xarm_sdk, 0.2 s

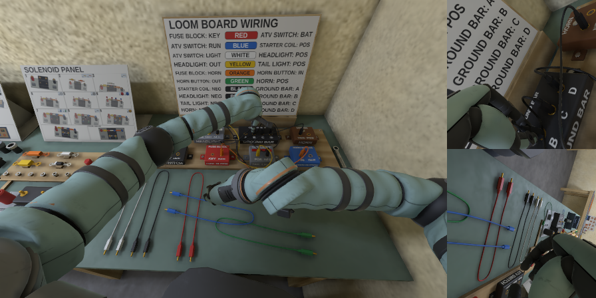R 347 90 146, 71 26 -65, -54 80 -27, 12, tips 14 22 90, 14 57 91, 6 36 63. L 664 40 68, 2 5 -100, -98 21 -1, 0, tips 12 -31 104, 13 -48 106, 6 -37 55. Base. Head 14 43. Camera 121 20 544, 64 18 -74, 24 -97 -2
right.set_servo_cartesian([346.6, 90.2, 146.2, -157.8, 45.0, -129.8])
right.set_gripper_position(126)
right.move_thumb(14.2, 22.0, 90.3)
right.move_index(14.3, 57.0, 91.3)
right.move_middle(5.5, 36.3, 62.9)
left.set_servo_cartesian([663.9, 40.5, 67.9, -179.6, 2.9, -102.0])
left.set_gripper_position(0)
left.move_thumb(12.5, -30.5, 104.3)
left.move_index(13.3, -48.1, 105.6)
left.move_middle(5.5, -37.0, 55.3)
base.move(0.0, 0.0, 0.0)
head.move(13.9, 43.0)

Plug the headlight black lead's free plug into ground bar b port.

right.set_servo_cartesian([346.3, 90.3, 146.3, -158.0, 44.9, -129.9])
right.set_gripper_position(128)
right.move_thumb(14.2, 21.9, 90.3)
right.move_index(14.4, 57.2, 91.3)
right.move_middle(5.5, 36.7, 62.7)
left.set_servo_cartesian([661.9, 40.6, 57.4, -179.7, 2.9, -102.1])
left.set_gripper_position(4)
left.move_thumb(19.5, -70.1, 78.5)
left.move_index(23.2, -9.5, 76.8)
left.move_middle(5.5, -38.0, 53.3)
base.move(0.2, -0.1, 0.0)
